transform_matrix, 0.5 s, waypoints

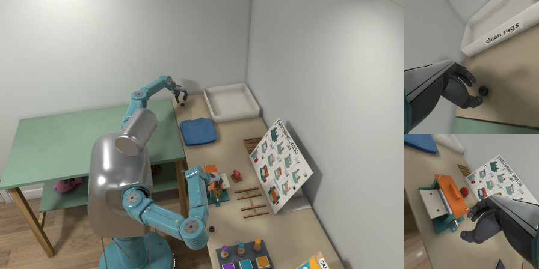R 460 -124 136, 1 1 -100, 88 47 1, 37, tips 15 21 124, 24 72 125, 6 73 125. L 458 787 43, 0 0 -100, -87 -49 0, 37, tips 15 -21 125, 24 -73 126, 6 -73 126. Base. Camera 218 -1194 1423, 14 75 -65, 98 -21 -3
right matrix: -0.467 0.884 0.009 0.460 0.884 0.467 0.007 -0.124 0.002 0.011 -1.000 0.136; gripper: 0.037; thumb: 0.015 0.021 0.124; index: 0.024 0.072 0.125; middle: 0.006 0.073 0.125
left matrix: 0.494 -0.870 0.001 0.458 -0.870 -0.494 0.002 0.787 -0.002 -0.002 -1.000 0.043; gripper: 0.037; thumb: 0.015 -0.021 0.125; index: 0.024 -0.073 0.126; middle: 0.006 -0.073 0.126
base: 0.000 0.000 0.000

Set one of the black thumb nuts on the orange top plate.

right matrix: -0.860 0.511 -0.001 0.423 0.511 0.860 0.007 -0.254 0.004 0.005 -1.000 0.098; thumb: 0.015 0.020 0.124
left matrix: 0.494 -0.869 0.001 0.458 -0.869 -0.494 0.003 0.787 -0.002 -0.002 -1.000 0.043; middle: 0.007 -0.073 0.126
